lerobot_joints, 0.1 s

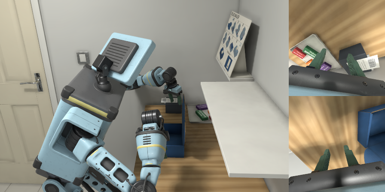R joints 86 32 -46 135 70 -115 85, 403 -122 136, 25 18 -95, 1 98 19, 40. L joints 74 69 -30 114 69 -106 78, 475 443 126, 20 15 -97, -72 69 -5, 59. Torso joints 382. Base. Camera 414 -1124 865, -8 91 -41, 100 7 -4
{"right_j1.pos": 86.4, "right_j2.pos": 31.8, "right_j3.pos": -46.2, "right_j4.pos": 135.3, "right_j5.pos": 69.9, "right_j6.pos": -115.0, "right_j7.pos": 84.9, "right_grip.pos": 36, "left_j1.pos": 74.3, "left_j2.pos": 68.9, "left_j3.pos": -30.2, "left_j4.pos": 114.1, "left_j5.pos": 68.6, "left_j6.pos": -106.4, "left_j7.pos": 77.6, "left_grip.pos": 54, "t1.pos": 382.4, "forward.pos": 0.0, "left.pos": 0.0, "turn_left.pos": 0.0}

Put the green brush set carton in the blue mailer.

{"right_j1.pos": 86.1, "right_j2.pos": 31.9, "right_j3.pos": -46.4, "right_j4.pos": 135.3, "right_j5.pos": 69.7, "right_j6.pos": -114.8, "right_j7.pos": 84.7, "right_grip.pos": 36, "left_j1.pos": 79.7, "left_j2.pos": 66.7, "left_j3.pos": -36.1, "left_j4.pos": 108.0, "left_j5.pos": 65.7, "left_j6.pos": -107.6, "left_j7.pos": 83.7, "left_grip.pos": 54, "t1.pos": 383.7, "forward.pos": -0.1, "left.pos": 0.0, "turn_left.pos": 0.0}
